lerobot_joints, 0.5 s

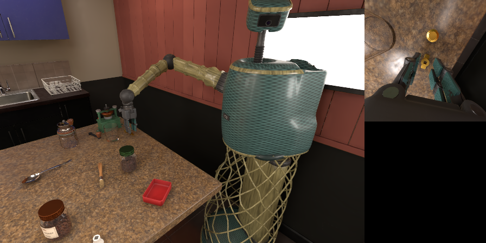R joints 115 62 51 109 96 70 106, 684 -389 46, 0 0 -100, -90 -44 0, 33. Torso joints 807. Base. Camera 730 838 637, -29 -86 -41, -95 32 0
{"j1.pos": 114.9, "j2.pos": 62.0, "j3.pos": 50.9, "j4.pos": 109.2, "j5.pos": 95.9, "j6.pos": 70.5, "j7.pos": 106.1, "grip.pos": 29, "t1.pos": 807.4, "forward.pos": 0.0, "left.pos": 0.0, "turn_left.pos": 0.0}

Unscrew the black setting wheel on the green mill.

{"j1.pos": 124.0, "j2.pos": 62.4, "j3.pos": 52.2, "j4.pos": 108.1, "j5.pos": 102.6, "j6.pos": 79.0, "j7.pos": 127.6, "grip.pos": 38, "t1.pos": 807.4, "forward.pos": 0.0, "left.pos": 0.0, "turn_left.pos": 0.0}
